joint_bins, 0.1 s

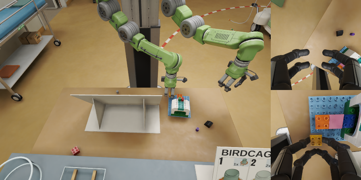R joints -52 13 31 40 149 101 -153, 375 185 37, 1 0 -100, 99 -10 1, 25, tips 19 -20 146, 18 21 146, -18 6 146, -18 -4 146. L joints 37 -2 57 50 132 132 -144, 451 473 173, 0 0 -100, 52 -85 0, 30, tips 18 23 131, 18 -23 131, -18 -23 131, -18 23 130. Torso joints 771. Base. Camera 1059 73 802, -68 -10 -73, -7 100 -7

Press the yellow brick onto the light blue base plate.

128 128 127 128 129 127 128 21 128 128 128 128 128 128 128 128 128 128 128 128 128 128 128 128 128 128 128 62 128 128 128 128 128 128 128 128 128 128 128 128 128 128 128 128
